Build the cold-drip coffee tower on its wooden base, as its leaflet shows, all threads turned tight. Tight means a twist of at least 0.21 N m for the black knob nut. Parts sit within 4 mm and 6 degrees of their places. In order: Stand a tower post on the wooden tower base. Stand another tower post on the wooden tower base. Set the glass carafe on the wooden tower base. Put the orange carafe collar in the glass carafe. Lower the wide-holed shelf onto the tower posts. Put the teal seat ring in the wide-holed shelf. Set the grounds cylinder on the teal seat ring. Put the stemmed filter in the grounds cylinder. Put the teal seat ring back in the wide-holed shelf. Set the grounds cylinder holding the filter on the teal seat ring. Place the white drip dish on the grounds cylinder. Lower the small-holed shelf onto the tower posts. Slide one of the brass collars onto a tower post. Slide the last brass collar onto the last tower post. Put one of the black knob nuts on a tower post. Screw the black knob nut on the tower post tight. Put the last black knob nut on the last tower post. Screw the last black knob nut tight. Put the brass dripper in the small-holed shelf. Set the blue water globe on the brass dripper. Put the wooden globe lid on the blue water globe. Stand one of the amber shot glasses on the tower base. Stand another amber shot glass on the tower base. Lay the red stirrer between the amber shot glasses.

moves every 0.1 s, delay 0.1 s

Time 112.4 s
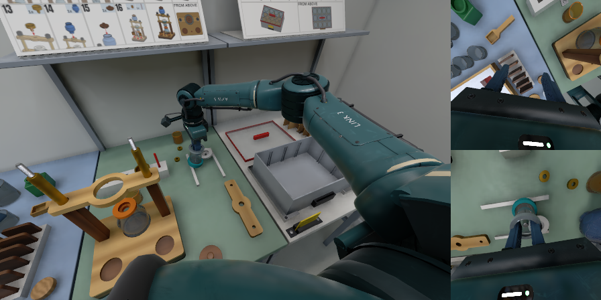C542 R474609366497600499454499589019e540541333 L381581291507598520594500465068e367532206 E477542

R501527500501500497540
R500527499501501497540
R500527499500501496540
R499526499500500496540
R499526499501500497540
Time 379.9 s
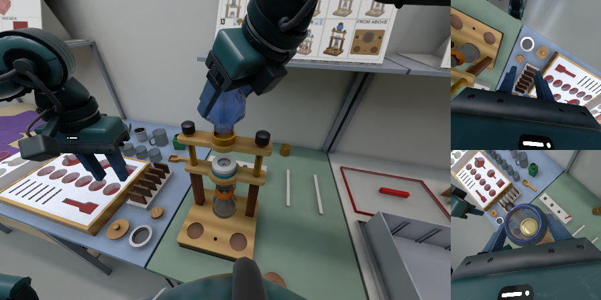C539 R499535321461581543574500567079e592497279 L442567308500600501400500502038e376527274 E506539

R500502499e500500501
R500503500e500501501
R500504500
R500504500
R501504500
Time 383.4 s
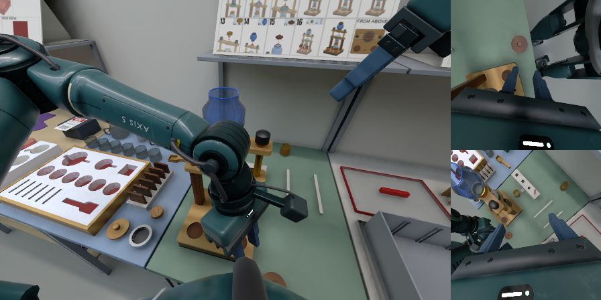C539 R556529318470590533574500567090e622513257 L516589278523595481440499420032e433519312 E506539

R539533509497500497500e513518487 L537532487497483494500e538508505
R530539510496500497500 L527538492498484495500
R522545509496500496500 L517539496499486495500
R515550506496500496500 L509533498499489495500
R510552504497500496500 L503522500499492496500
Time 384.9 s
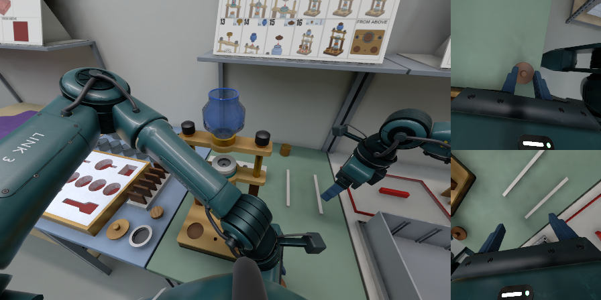C539 R575597322486598515574500567090e628536256 L529612274538591486467500405032e448530315 E506539

hold
hold
hold
L500505501501500500500
L500510501
L500515501
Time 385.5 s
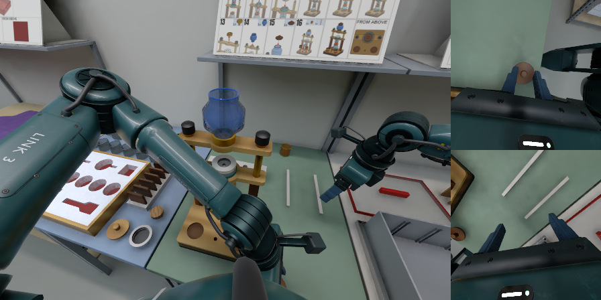C539 R575598323487598515574500567090e628536256 L529613274538591487467500405032e449531315 E506539

L500518500
L500517500e504510501
L500511501
L500505500
hold
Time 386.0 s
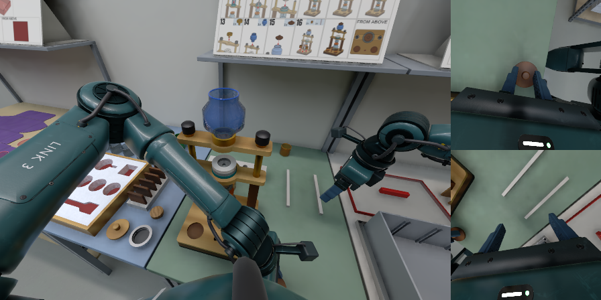C539 R575597323487598515574500567090e628536256 L529621274538591487467500405032e450536316 E506539

L500500500
L500500500500500500468
hold
hold
hold
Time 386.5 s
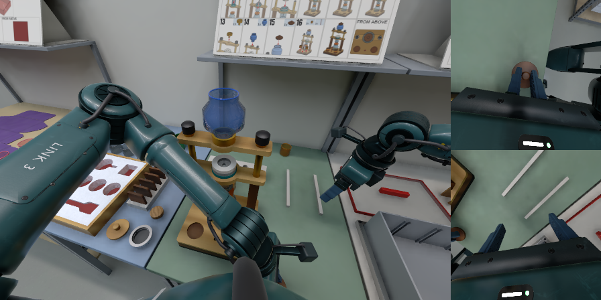C539 R575597323487598515574500567090e628536256 L529621274538591487467500405016e450536316 E506539

hold
hold
L500494500
L500486500
L500473501500497500500
L500463503500494500500
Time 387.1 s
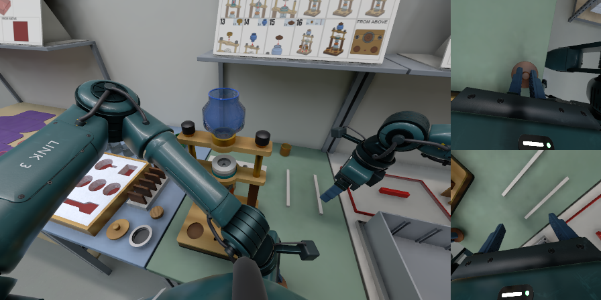C539 R575597323487598515574500567090e628536256 L529614274539591488469500405016e449532315 E506539

L500454505500492500500e489467494
L501449507500491500500e487464492
L501447509500491500500e485466490
L501448512500491500500
L500448515500491500500
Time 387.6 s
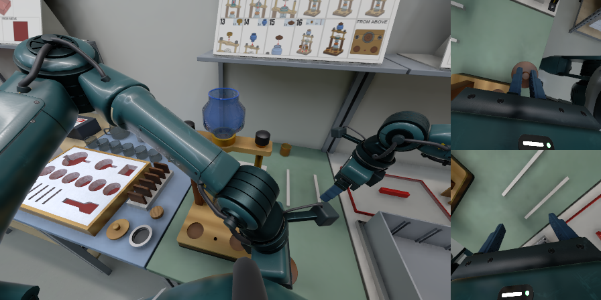C539 R575597323487598515574500567090e628536256 L529590278540591494483501401016e441514311 E506539

L500449516500491500500
L499449516500491500500
L499448516499490501500
L497448515499490501500
L496448515500490500500
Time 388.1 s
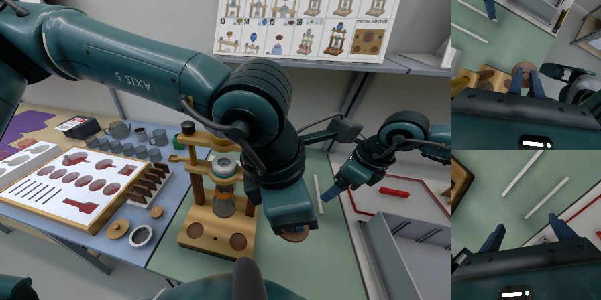C539 R575597323487598515574500567090e628536256 L528562286541591500501500400016e433504305 E506539

L495448514501490500500e490479485
L494449514500490500500e492479484
L492450516500490500500
L489451520500490500500
L483455524500490500500
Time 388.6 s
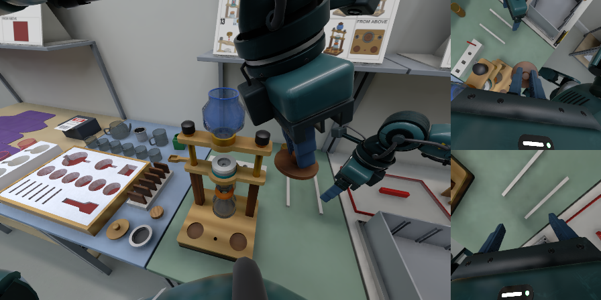C539 R575597323487598515574500567090e628536256 L524531295540591508521500402016e428495298 E506539

L478461529500490500500
L472470534501490500500
L468478537501489500500
L467487537500489501500
L469492535500490501500
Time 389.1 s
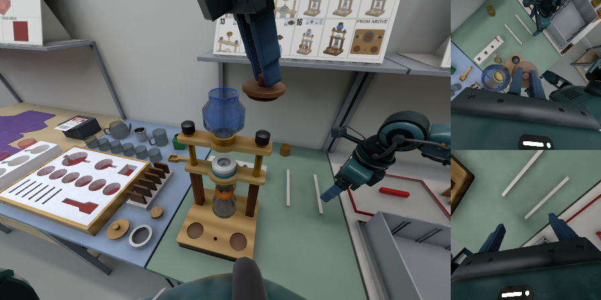C539 R575597323487598515574500567090e628536256 L510516311538591515538500407016e419494294 E506539

L475499529500492500500
L481504521500495500500e488504497
Re499496501 L490507511501497500500e492502498
L497508504
L500507500
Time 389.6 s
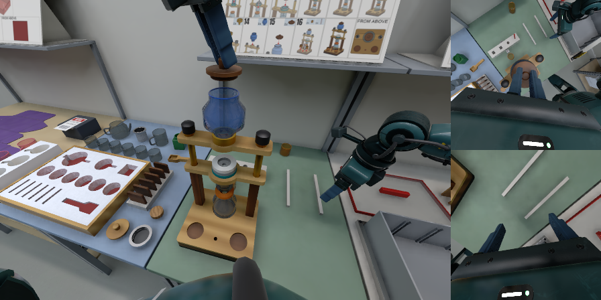C539 R575597323487598515574500567090e628535256 L500518322536591520548500412016e413497294 E506539

L500504500
hold
hold
hold
L500501499
L500503499
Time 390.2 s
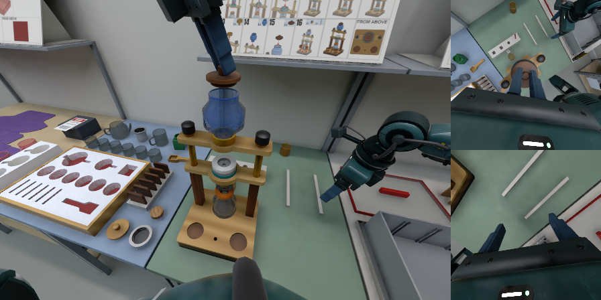C539 R575597323487598515574500567090e628535256 L500519322536591520548500412016e413497294 E506539

L500505499499500501500
L500506498
L500506498
L500505499
hold
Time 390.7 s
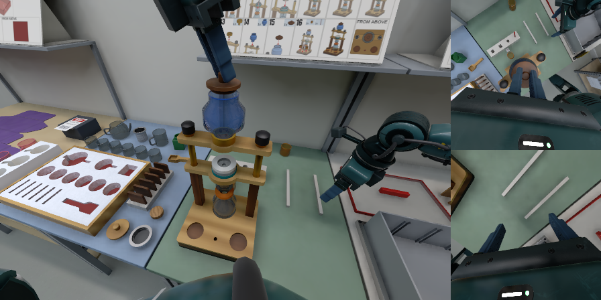C539 R575597323487598515574500567090e628535256 L500522322535592519548500412016e412498294 E506539

L500502500
L500503500
L500505500
L500505500
L500505500
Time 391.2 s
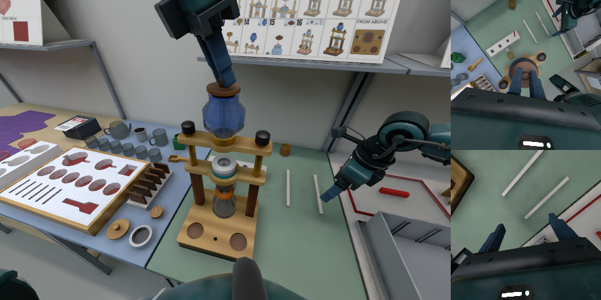C539 R575597323487598515574500567090e628535256 L500524322535592519548500412016e412499295 E506539

L500505500
hold
L500502500
hold
hold
L500500500500500500500
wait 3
L500500500500500500510
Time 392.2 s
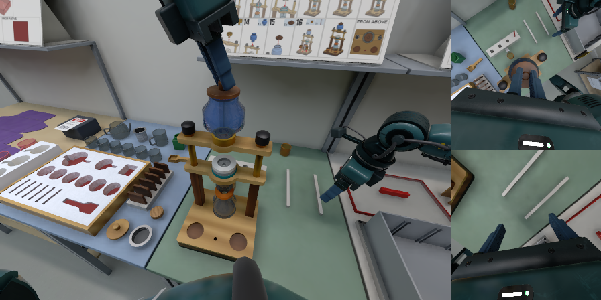C539 R575597323487598515574500567090e628535256 L500525322536591519548500412016e411500295 E506539

hold
hold
hold
R499498500500499500470 L500498500
R496493502499497500500 L500494500
R489488506500493500500 L500488500
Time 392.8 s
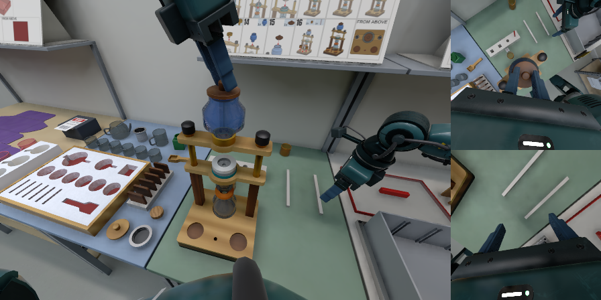C539 R574596323486598515573500569080e628535257 L500524322536591519548500412026e412499295 E506539

R476486511500488500500 L498484501500499501500
R465486516500484500500 L491485502
R458490519500483500500 L478494505499499501500
R455496518500482500500 L466503508499498501500
R453502516500481500500e471496536 L457510510499497502500
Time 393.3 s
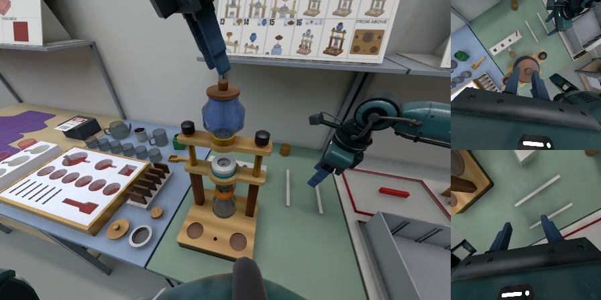C539 R558590330483598511554500584060e618531273 L494519323534592519549500413026e408500293 E506539

R452508513500481501500e468498535 L451514511499497503500
R452512512500481501500 L449517512498497503500
R452514512500481500500 L449518513498497503500
R453514512500481500500 L450517513498497503500e472518485
R452515512501481500500 L450517513499496503500e475517484
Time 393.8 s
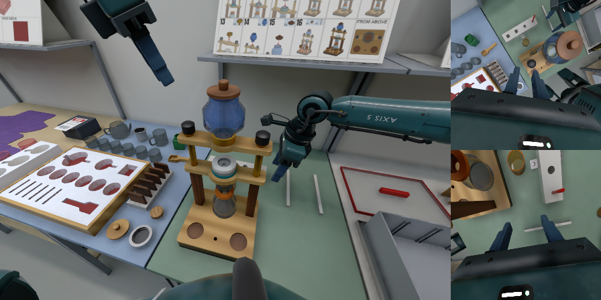C539 R533596338480598503520501598060e599533291 L467527329529594518554500416026e391510286 E506539

R453515512501482501500 L451516513499496503500e478517485
R454516512500482501500 L451518513498497502500e480518486
R457517512500483500500 L452521514498497502500
R464518510501485500500 L455526513499497503500
R478514506501490500500 L460532510499497503500
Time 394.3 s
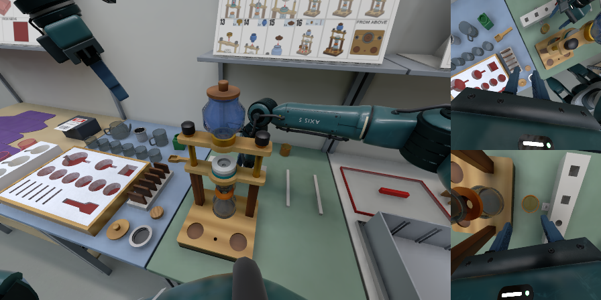C539 R507606344480598496484501599060e576541302 L439539337523596517559500420026e381520278 E506539

R490509503501494500500 L468539507498496503500
R496505502 L478546505498496502500
R499502501 L486550503498497502500
L491552501498497503500
R501500500 L495552500499497503500e495512494
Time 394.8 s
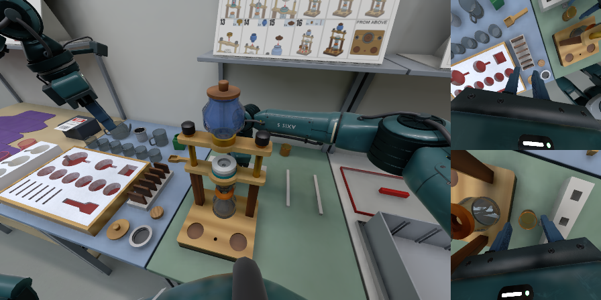C539 R504608345480598495479501598060e573543303 L427561340519597515564500423026e375531273 E506539

L497548500499497502500e496509495
L498540500499497501500
L499528500
L500516500
L500506499
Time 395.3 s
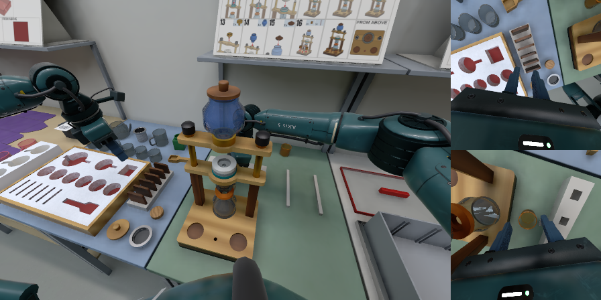C539 R504608345480598495479500598060e573543302 L426582340515598514567500426026e373535272 E506539

hold
hold
hold
R500506501
R500512501499501500500
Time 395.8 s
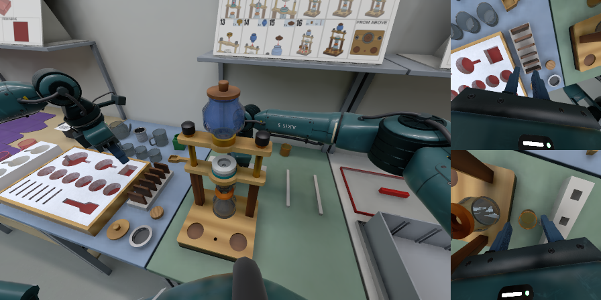C539 R504609346480598495479500598060e573543303 L426583340515598514567500426026e373535272 E506539

R500519501
R500522501
R500519500
R500513500
R500506500
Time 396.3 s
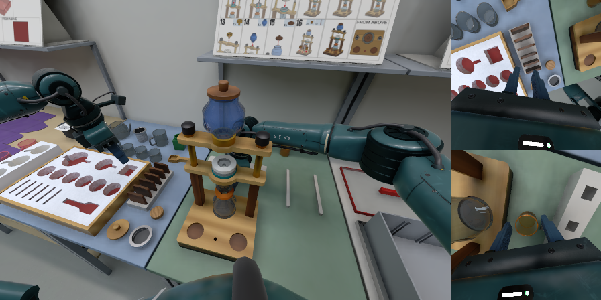C539 R504619346480598494480501598060e571548303 L426583340515598514567500426026e373535272 E506539

hold
hold
R500500500500500500476
hold
hold
